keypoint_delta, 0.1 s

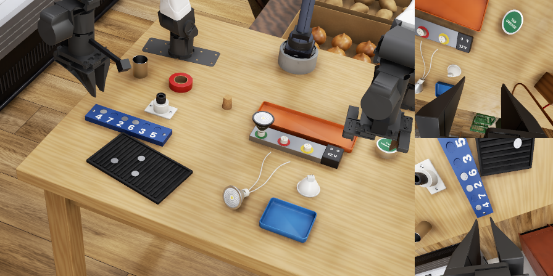R -193 971 1231, -4 100 -2, -54 -4 -84, 25. L 391 929 1050, -3 100 -6, 96 2 -29, 75. Camera 1054, 4 67 74, 100 -6 0

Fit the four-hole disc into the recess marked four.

R497487504502499502502500502 L500500500
